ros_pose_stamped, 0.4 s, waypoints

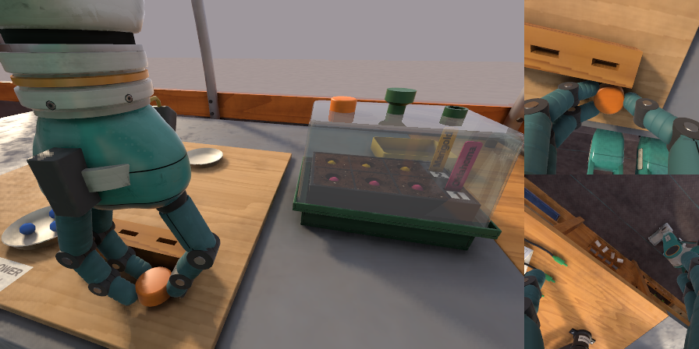R 166 -522 224, 0 0 -100, -71 70 0, 126, tips 0 -75 146, 12 74 147, -12 74 147. L 289 157 33, 0 0 -100, 21 -98 0, 21, tips 0 19 145, 12 -20 146, -12 -19 146. Base. Head 18 29. Camera 191 29 207, 83 27 -48, 31 -95 0
right_pose: {position: {x: 0.1663, y: -0.5225, z: 0.2236}, orientation: {x: -0.386, y: 0.923, z: 0.000, w: 0.000}}
right_gripper: {position: 0.1261}
right_thumb: {thumb_x: 0.0000, thumb_y: -0.0749, thumb_z: 0.1456}
right_index: {index_x: 0.0115, index_y: 0.0737, index_z: 0.1467}
right_middle: {middle_x: -0.0115, middle_y: 0.0737, middle_z: 0.1467}
left_pose: {position: {x: 0.2890, y: 0.1571, z: 0.0326}, orientation: {x: -0.994, y: -0.105, z: -0.002, w: 0.002}}
left_gripper: {position: 0.0208}
left_thumb: {thumb_x: 0.0000, thumb_y: 0.0189, thumb_z: 0.1450}
left_index: {index_x: 0.0115, index_y: -0.0195, index_z: 0.1463}
left_middle: {middle_x: -0.0115, middle_y: -0.0186, middle_z: 0.1462}
base: {forward: 0.0000, left: 0.0000, turn_left: 0.000}
head: {pan: 0.318, tilt: 0.498}

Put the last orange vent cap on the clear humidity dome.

right_pose: {position: {x: 0.1664, y: -0.5228, z: 0.2233}, orientation: {x: -0.386, y: 0.923, z: 0.000, w: 0.001}}
right_index: {index_x: 0.0115, index_y: 0.0736, index_z: 0.1468}
right_middle: {middle_x: -0.0115, middle_y: 0.0736, middle_z: 0.1468}
left_pose: {position: {x: 0.3032, y: 0.1063, z: 0.0946}, orientation: {x: -0.994, y: -0.105, z: -0.002, w: 0.002}}
left_gripper: {position: 0.0058}
left_thumb: {thumb_x: 0.0000, thumb_y: 0.0052, thumb_z: 0.1398}
left_index: {index_x: 0.0115, index_y: -0.0077, index_z: 0.1424}
left_middle: {middle_x: -0.0115, middle_y: -0.0081, middle_z: 0.1421}
base: {forward: 0.0000, left: -0.0001, turn_left: 0.000}
head: {pan: 0.316, tilt: 0.497}
